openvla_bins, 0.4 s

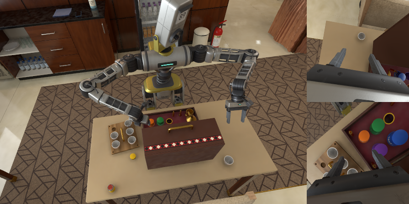R -72 134 1148, 13 36 92, 96 17 -21, 83. L 459 104 987, 7 93 36, -100 8 -1, 70. Base. Camera 1105, -5 -64 -77

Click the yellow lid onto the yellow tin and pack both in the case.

100 162 123 151 167 162 193 128 128 128 128 128 128 162 128 128 128
